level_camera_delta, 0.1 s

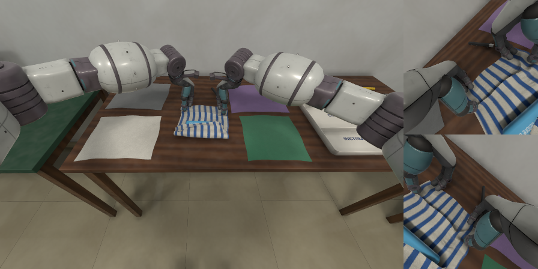R 104 495 609, 2 97 -26, -13 26 96, 32, tips 21 32 153, 30 84 155, 6 84 155. L -77 494 632, -7 96 -26, -25 -26 -93, 37, tips 21 -30 153, 30 -88 155, 6 -88 154. Base. Head 0 49. Camera 1323, 0 75 66, 100 0 0

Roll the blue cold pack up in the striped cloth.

R501500493502500500505t500496500i500504500m500504500 L498501493502500499506t500504500i500494500m500497500 B500500500 E500500
